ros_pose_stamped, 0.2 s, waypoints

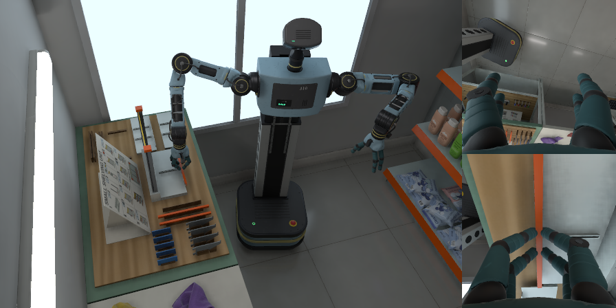R 217 -522 63, 0 -2 -100, 26 -97 2, 3, tips 18 -9 130, 19 10 130, -19 10 131, -19 -9 130. L 358 312 256, 7 -12 -99, 87 49 0, 112, tips 19 66 131, 19 -66 131, -19 -66 131, -19 66 131. Base. Camera 1594 -342 1611, -68 3 -73, 2 100 2
right_pose: {position: {x: 0.2174, y: -0.5224, z: 0.0633}, orientation: {x: 0.991, y: 0.130, z: -0.002, w: 0.010}}
right_gripper: {position: 0.0029}
right_thumb: {thumb_x: 0.0185, thumb_y: -0.0093, thumb_z: 0.1300}
right_index: {index_x: 0.0186, index_y: 0.0098, index_z: 0.1301}
right_middle: {middle_x: -0.0186, middle_y: 0.0099, middle_z: 0.1307}
right_ring: {ring_x: -0.0186, ring_y: -0.0092, ring_z: 0.1303}
left_pose: {position: {x: 0.3575, y: 0.3118, z: 0.2561}, orientation: {x: 0.504, y: 0.861, z: -0.034, w: 0.060}}
left_gripper: {position: 0.1117}
left_thumb: {thumb_x: 0.0188, thumb_y: 0.0662, thumb_z: 0.1313}
left_index: {index_x: 0.0186, index_y: -0.0664, index_z: 0.1310}
left_middle: {middle_x: -0.0186, middle_y: -0.0661, middle_z: 0.1313}
left_ring: {ring_x: -0.0186, ring_y: 0.0657, ring_z: 0.1313}
base: {forward: 0.0000, left: 0.0000, turn_left: 0.000}

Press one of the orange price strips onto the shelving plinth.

right_pose: {position: {x: 0.2173, y: -0.5234, z: 0.0622}, orientation: {x: 0.991, y: 0.130, z: -0.002, w: 0.010}}
right_gripper: {position: 0.0000}
right_thumb: {thumb_x: 0.0185, thumb_y: 0.0169, thumb_z: 0.1149}
right_index: {index_x: 0.0186, index_y: -0.0280, index_z: 0.0993}
right_middle: {middle_x: -0.0186, middle_y: -0.0301, middle_z: 0.0987}
right_ring: {ring_x: -0.0186, ring_y: 0.0296, ring_z: 0.0998}
left_pose: {position: {x: 0.3575, y: 0.3117, z: 0.2562}, orientation: {x: 0.504, y: 0.861, z: -0.034, w: 0.060}}
left_thumb: {thumb_x: 0.0187, thumb_y: 0.0661, thumb_z: 0.1314}
left_index: {index_x: 0.0186, index_y: -0.0656, index_z: 0.1313}
left_middle: {middle_x: -0.0186, middle_y: -0.0660, middle_z: 0.1316}
left_ring: {ring_x: -0.0186, ring_y: 0.0660, ring_z: 0.1314}
base: {forward: -0.0001, left: -0.0002, turn_left: 0.000}
